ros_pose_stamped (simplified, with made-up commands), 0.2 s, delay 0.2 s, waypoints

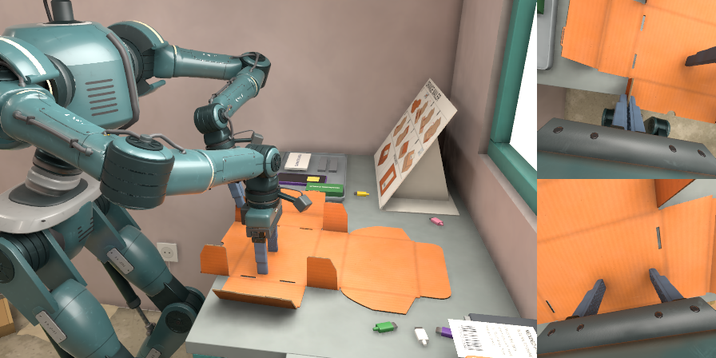R 446 -47 15, 5 0 -100, -1 -100 0, 77. L 342 114 57, 30 1 -95, -1 -100 -1, 2. Base. Camera 646 -848 519, -22 90 -37, 97 23 -1
right_pose: {position: {x: 0.4462, y: -0.0468, z: 0.0152}, orientation: {x: -1.000, y: 0.003, z: -0.027, w: 0.001}}
right_gripper: {position: 0.0766}
left_pose: {position: {x: 0.3425, y: 0.1142, z: 0.0574}, orientation: {x: -0.988, y: 0.003, z: -0.152, w: 0.006}}
left_gripper: {position: 0.0022}
base: {forward: 0.0000, left: 0.0000, turn_left: 0.000}

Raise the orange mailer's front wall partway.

right_pose: {position: {x: 0.4443, y: -0.0478, z: 0.0010}, orientation: {x: -1.000, y: 0.004, z: -0.026, w: 0.004}}
right_gripper: {position: 0.0764}
left_pose: {position: {x: 0.3579, y: 0.1133, z: 0.0673}, orientation: {x: -0.995, y: 0.002, z: -0.102, w: 0.005}}
left_gripper: {position: 0.0030}
base: {forward: 0.0001, left: 0.0004, turn_left: 0.000}
